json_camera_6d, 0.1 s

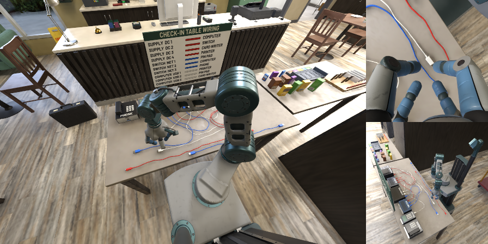R -121 99 654, 0 59 80, -92 32 -23, 37, tips 0 -28 157, 28 0 157, 0 28 158, -28 0 157. Base. Head -17 54. Camera 719, 0 -59 -81
{"arm": {"position": [-0.121, 0.099, 0.654], "rotation": [0.395, 0.739, -0.545, -0.918, 0.319, -0.234], "gripper": 0.037, "thumb": [0.000, -0.028, 0.157], "index": [0.028, 0.000, 0.157], "middle": [0.000, 0.028, 0.158], "ring": [-0.028, 0.000, 0.157]}, "base": [0.000, 0.000, 0.000], "head": [-0.301, 0.941]}

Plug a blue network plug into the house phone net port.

{"arm": {"position": [-0.148, 0.108, 0.667], "rotation": [0.526, 0.684, -0.505, -0.851, 0.424, -0.311], "gripper": 0.037, "thumb": [0.000, -0.029, 0.157], "index": [0.028, 0.000, 0.157], "middle": [0.000, 0.028, 0.158], "ring": [-0.028, 0.000, 0.158]}, "base": [0.000, 0.000, 0.000], "head": [-0.300, 0.941]}
